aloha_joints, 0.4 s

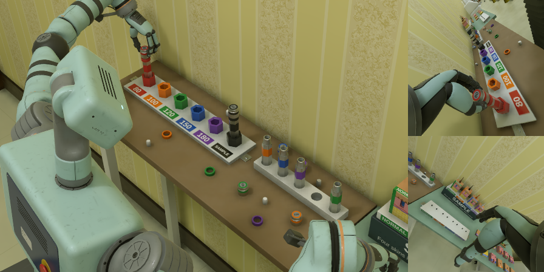R joints 129 134 -83 118 139 -106 46, 317 -470 329, 0 0 -100, 100 0 0, 81, tips 13 -10 103, 18 89 104, 3 90 105. L joints 57 79 -34 44 154 -114 -46, 501 552 128, 0 0 -100, -46 89 0, 20, tips 12 -22 104, 21 -55 106, 6 -55 105. Torso joints 224. Base. Camera -212 -875 1237, 39 63 -67, 82 -57 -5
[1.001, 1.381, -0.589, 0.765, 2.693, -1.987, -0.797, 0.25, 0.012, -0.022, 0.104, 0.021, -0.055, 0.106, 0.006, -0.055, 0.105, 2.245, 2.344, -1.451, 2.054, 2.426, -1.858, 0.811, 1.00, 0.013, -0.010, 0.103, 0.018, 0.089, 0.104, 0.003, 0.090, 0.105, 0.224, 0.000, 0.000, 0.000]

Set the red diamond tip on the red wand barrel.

[0.879, 1.414, -0.470, 0.883, 2.605, -1.857, -0.697, 0.30, 0.012, -0.021, 0.104, 0.021, -0.057, 0.106, 0.006, -0.056, 0.105, 2.245, 2.344, -1.450, 2.054, 2.427, -1.859, 0.812, 1.00, 0.013, -0.010, 0.103, 0.018, 0.089, 0.104, 0.003, 0.090, 0.105, 0.224, 0.000, 0.000, 0.000]
